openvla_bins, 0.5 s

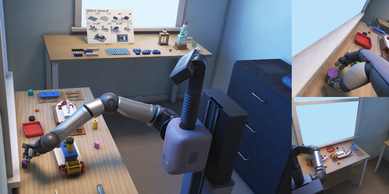R -526 275 1563, -53 81 25, -34 -47 82, 31, tips 13 18 104, 20 61 106, 5 62 105, -8 34 55. Base. Camera 1063, 11 -88 -46

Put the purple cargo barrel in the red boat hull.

125 132 129 128 128 128 46 128 132 128 128 121 128 128 122 128 128 128 128 128 128 128
